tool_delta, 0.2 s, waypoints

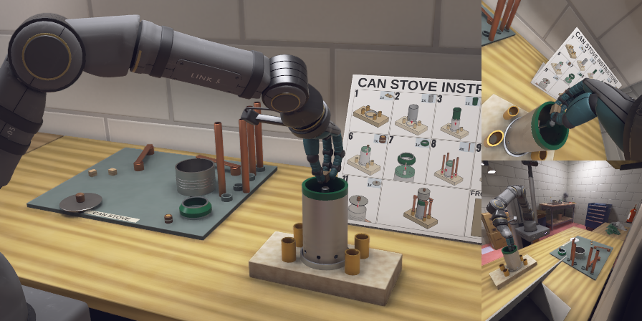R 117 394 939, 6 100 6, 63 -8 77, 10, tips 12 27 104, 18 50 106, 4 48 106. Base. Camera 573, -2 36 93, 100 5 0

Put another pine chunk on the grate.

R500500500500500500490t501503500i500497499m500500500
